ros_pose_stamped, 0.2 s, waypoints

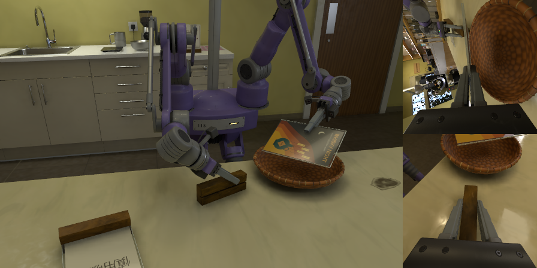R 515 -69 50, -28 70 -65, 93 37 0, 29. L 414 216 138, 53 -73 -42, -26 33 -91, 3. Camera 1284 -276 535, -91 14 -40, 16 99 -1
right_pose: {position: {x: 0.5149, y: -0.0686, z: 0.0503}, orientation: {x: -0.510, y: -0.752, z: -0.233, w: 0.347}}
right_gripper: {position: 0.0293}
left_pose: {position: {x: 0.4140, y: 0.2156, z: 0.1375}, orientation: {x: -0.265, y: 0.800, z: -0.513, w: 0.164}}
left_gripper: {position: 0.0029}

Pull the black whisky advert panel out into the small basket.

right_pose: {position: {x: 0.5150, y: -0.0686, z: 0.0498}, orientation: {x: -0.510, y: -0.751, z: -0.235, w: 0.348}}
right_gripper: {position: 0.0000}
left_pose: {position: {x: 0.4136, y: 0.2151, z: 0.1254}, orientation: {x: -0.255, y: 0.800, z: -0.520, w: 0.156}}
left_gripper: {position: 0.0000}
